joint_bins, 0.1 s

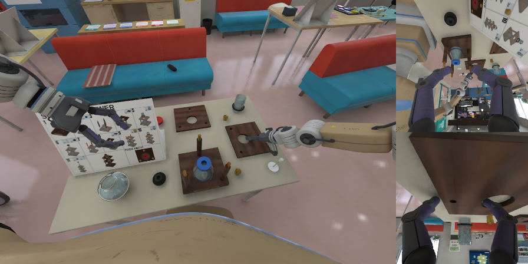R joints 76 37 -122 79 -14 -20 21, 531 -279 16, 55 16 -82, -27 96 1, 87, tips 0 -53 146, 0 50 147. L joints 122 75 -109 132 -58 25 -14, 312 248 299, 10 -56 -82, 99 17 0, 40, tips 0 28 146, 0 -28 147. Torso joints 494. Base. Head 4 54. Camera 95 6 633, 58 4 -81, 7 -100 0

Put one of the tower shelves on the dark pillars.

128 128 128 128 128 128 128 160 128 129 128 128 127 128 128 128 128 128 128 128 128 81 128 128 128 128 128 128 128 128 128 128 128 128
